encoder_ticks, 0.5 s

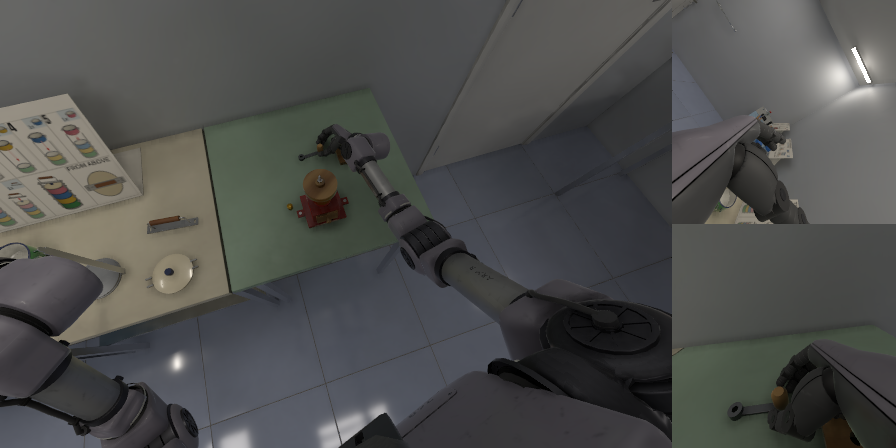R joints 30 9 60 31 -39 29, 702 -287 25, 34 60 -72, 87 -49 0, 30, tips 15 24 124, 22 69 126, 5 70 125, -11 40 66, -27 38 59. L joints 25 16 128 138 79 -55, 586 379 452, 97 21 9, 20 -98 9, 96, tips 15 12 123, 26 -105 124, 5 -106 125, -16 -106 122, -40 -102 103. Torso joints 517. Base. Camera 207 -30 754, 31 -19 -93, -54 -84 0
2391,2150,2725,2403,1607,2377,30,15,24,124,22,69,126,5,70,125,-11,40,66,-27,38,59,2334,2229,3505,3622,2945,1422,96,15,12,123,26,-105,124,5,-106,125,-16,-106,122,-40,-102,103,517,0,0,2048

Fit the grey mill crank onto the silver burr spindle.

2394,2150,2721,2402,1608,2377,29,15,24,124,23,69,125,5,69,125,-11,40,66,-27,37,60,2334,2229,3505,3623,2945,1422,96,15,12,123,26,-105,124,5,-106,125,-16,-106,122,-40,-102,103,517,0,0,2048
